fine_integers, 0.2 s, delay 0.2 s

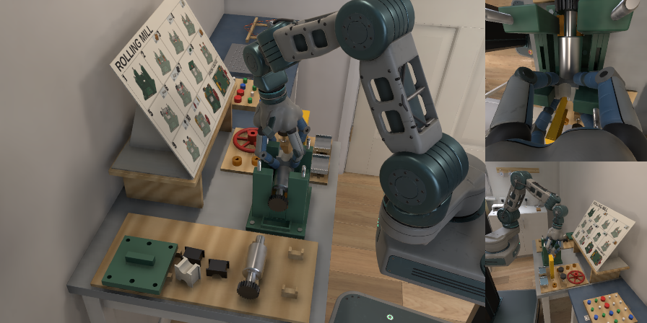R 418 -15 109, -22 -4 -98, 81 -56 -16, 41, tips 0 -30 157, 30 0 157, 0 30 157, -31 0 157. Base. Camera 156 875 849, 30 -71 -63, -92 -39 0
41849,-1455,10940,-26964,-14354,3265,4124,0,-3006,15704,3034,0,15719,0,3019,15700,-3059,0,15709,0,0,0

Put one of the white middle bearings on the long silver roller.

41860,-1441,10923,-26964,-14358,3254,5123,0,-3503,15708,3537,0,15741,0,3526,15723,-3568,0,15730,-1,-1,-4
